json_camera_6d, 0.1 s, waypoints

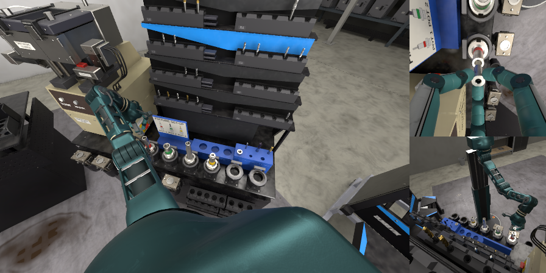R -324 -38 723, 1 61 79, -67 59 -45, 16, tips 0 -15 152, 14 8 152, -15 9 153. Base. Head -35 52. Camera 835, 0 -61 -79
{"arm": {"position": [-0.324, -0.038, 0.723], "rotation": [0.741, 0.526, -0.417, -0.671, 0.590, -0.449], "gripper": 0.016, "thumb": [0.000, -0.015, 0.152], "index": [0.014, 0.008, 0.152], "middle": [-0.015, 0.009, 0.153]}, "base": [0.000, 0.000, 0.000], "head": [-0.612, 0.910]}

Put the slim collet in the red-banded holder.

{"arm": {"position": [-0.328, -0.032, 0.732], "rotation": [0.742, 0.530, -0.412, -0.671, 0.589, -0.450], "gripper": 0.002, "thumb": [0.000, -0.005, 0.148], "index": [0.002, 0.002, 0.146], "middle": [-0.001, 0.001, 0.145]}, "base": [0.000, 0.000, 0.000], "head": [-0.609, 0.910]}
